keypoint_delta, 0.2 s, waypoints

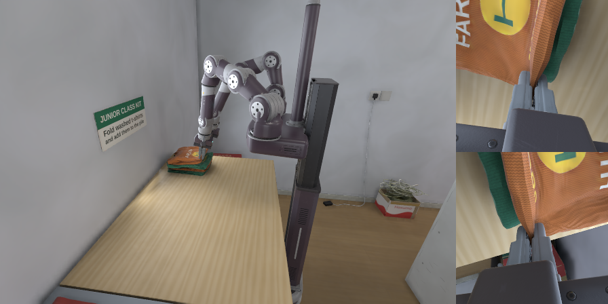R -114 527 1289, -20 98 6, -97 -21 12, 7. L -139 528 1126, -15 98 15, 98 17 -12, 7. Base. Camera 647, 1 40 91, 100 -2 0

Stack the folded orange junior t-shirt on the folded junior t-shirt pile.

R504507499496499502505501501 L505507500496499499504501498 B500500500
